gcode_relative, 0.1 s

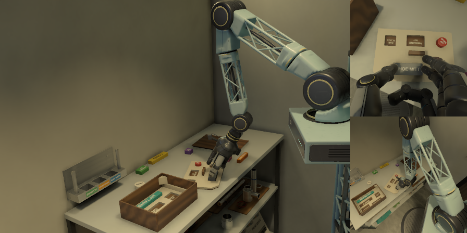R 488 -259 57, 49 -8 -87, -12 -99 2, 60, tips 0 -39 178, 30 42 179, 0 43 180, -30 -25 119. Camera 395 1313 838, 16 -94 -31, -99 -14 -6

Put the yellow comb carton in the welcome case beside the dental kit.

G91 G1 X1.6 Y-1.2 Z8.0 A0.0 B0.0 C0.0 S29.1
M100 (thumb) 0.0 1.9 0.1
M100 (index) 0.0 -1.2 0.0
M100 (middle) 0.0 -1.5 0.1
